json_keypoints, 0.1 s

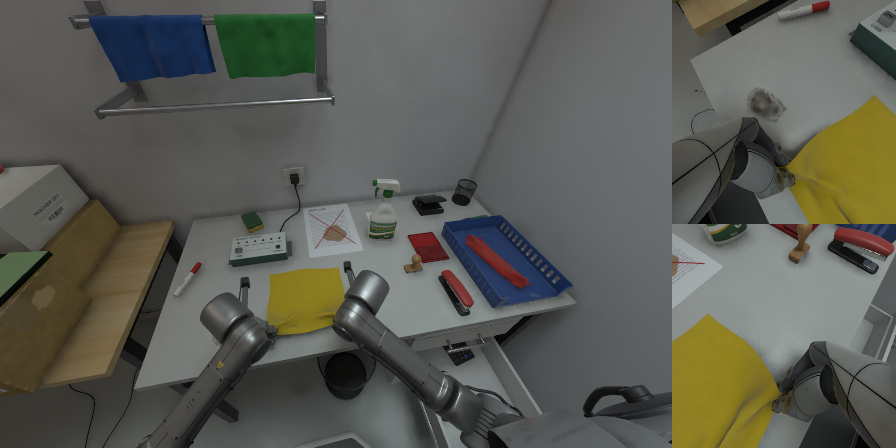R 458 -94 766, 14 64 -76, 10 -77 -63, 0, tips 17 42 135, 24 54 136, 9 55 137, -11 51 131. L 461 101 766, 13 -65 -75, -12 -76 64, 0, tips 18 -45 134, 27 -53 135, 8 -51 135, -11 -51 131. Base. Head -11 43. Camera 135 -16 1455, 72 -15 -68, -20 -98 0
{"right": {"points": [441.3, -170.7, 856.8, 457.1, -86.3, 772.3, 459.2, -101.7, 759.7], "thumb": [17.1, 42.3, 135.3], "index": [24.4, 53.8, 135.6], "middle": [9.2, 54.8, 137.3], "ring": [-11.3, 51.2, 131.2]}, "left": {"points": [445.1, 179.1, 855.7, 459.4, 93.8, 772.0, 461.8, 109.0, 759.3], "thumb": [17.6, -44.8, 134.1], "index": [26.9, -53.2, 135.4], "middle": [8.1, -50.7, 135.1], "ring": [-11.1, -50.8, 131.3]}, "base": [0.0, 0.0, 0.000], "head": [-0.200, 0.749]}

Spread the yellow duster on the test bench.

{"right": {"thumb": [19.1, 61.3, 126.3], "index": [23.4, 49.8, 133.6], "middle": [6.2, 50.8, 132.3], "ring": [-11.3, 58.2, 132.2]}, "left": {"points": [445.3, 179.1, 855.7, 459.5, 93.7, 772.0, 461.9, 109.0, 759.2], "thumb": [18.6, -59.8, 127.1], "index": [23.9, -50.2, 133.4], "middle": [7.1, -50.7, 133.1], "ring": [-11.1, -57.8, 132.3]}}
